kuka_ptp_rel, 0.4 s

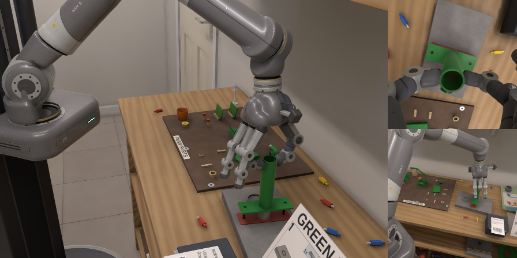R joints -33 41 -44 86 5 66 104, 702 -2 179, 13 -14 -98, -72 -69 0, 26, tips 0 -26 157, 30 94 176, 0 23 159, -30 98 175. Torso joints 740. Camera 818 -793 675, -31 83 -46, 94 35 0

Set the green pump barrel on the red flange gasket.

PTP_REL {A1 0.30, A2 0.98, A3 0.54, A4 0.57, A5 1.20, A6 -1.67, A7 0.23}
GRIP(10.8)
